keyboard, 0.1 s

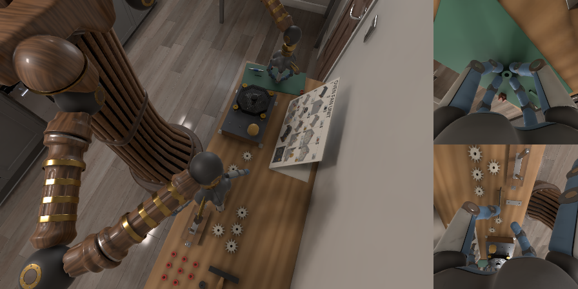R -33 801 170, 0 100 0, -49 0 87, 40, tips 0 -30 179, 144 0 159, 0 30 179, -146 0 157. L 337 1033 885, 0 100 0, -29 0 -96, 29, tips 0 25 179, 23 1 179, 1 -24 179, -27 -1 178. Base. Camera 1938, -2 91 41, 100 2 0

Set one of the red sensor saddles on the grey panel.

R> x1 L> z6 ring 2 0 0
